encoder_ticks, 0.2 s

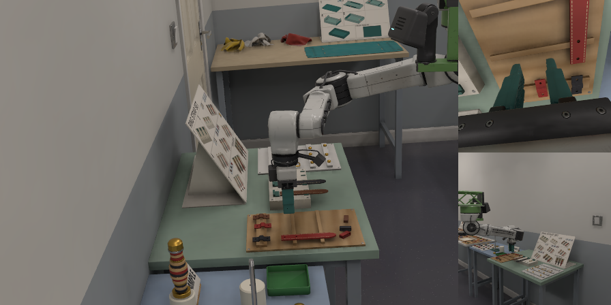R joints 9 77 -90 101 77 -93 79, 783 310 66, 0 0 -100, -22 98 0, 33. Torso joints 356. Base. Camera 489 1775 805, 27 -89 -36, -96 -26 -9
2153,2921,1023,3199,2925,994,2948,33,356,0,0,2048

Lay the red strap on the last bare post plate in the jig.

2074,2916,1023,3141,2918,1008,2970,33,356,0,0,2048
